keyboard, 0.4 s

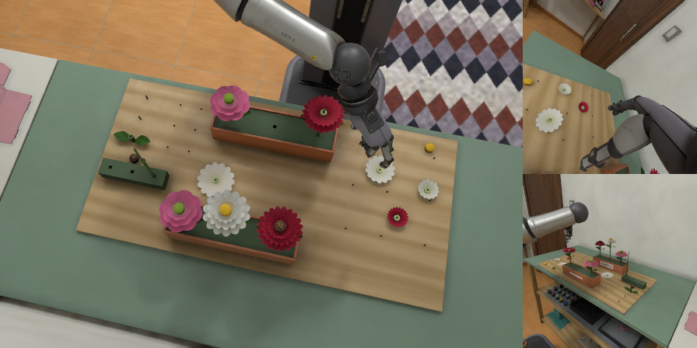R 204 853 354, 0 100 0, 59 1 -81, 81, tips 12 -8 104, 20 86 105, 5 87 105, -9 34 56. Base. Camera 1859, -1 95 32, 100 1 0

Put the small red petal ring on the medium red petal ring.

> d54 f48 s56 e16 x1
